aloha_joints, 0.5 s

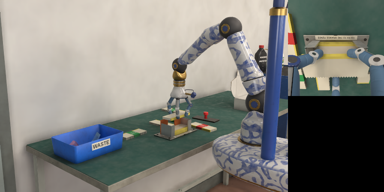R joints -5 20 -3 111 1 49 -59, 477 16 924, 0 0 -100, 50 87 0, 68, tips 0 -39 146, 32 16 145, -45 26 147. Torso joints 492. Base. Camera -591 1356 1387, 68 -70 -21, -71 -70 -1
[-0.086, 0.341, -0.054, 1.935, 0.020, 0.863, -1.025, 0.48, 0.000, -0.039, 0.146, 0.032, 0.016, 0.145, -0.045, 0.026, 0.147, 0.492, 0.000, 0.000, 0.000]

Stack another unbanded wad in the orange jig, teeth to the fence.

[-0.084, 0.361, -0.053, 1.949, 0.025, 0.828, -1.019, 0.38, 0.000, -0.029, 0.143, 0.019, 0.018, 0.142, -0.023, 0.011, 0.143, 0.492, 0.000, 0.000, 0.000]
